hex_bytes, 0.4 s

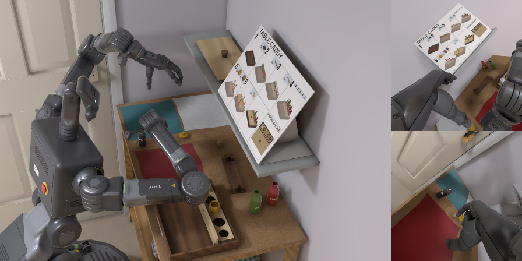R -115 1351 1547, 32 94 9, -28 1 96, 41, tips 15 9 124, 15 85 126, 7 43 74, -10 40 66, -22 39 59. L -93 1076 1543, 26 97 -3, -96 26 10, 96, tips 15 12 123, 21 -106 124, 4 -106 125, -13 -107 122, -28 -104 102. Base. Camera 1468, 1 64 77, 100 -2 0

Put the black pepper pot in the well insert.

9BCB5D7967F48308059378008008008008008008008008008008008008008008007F78077FE800800800000800800800800800800800800800800800800800800800800800800
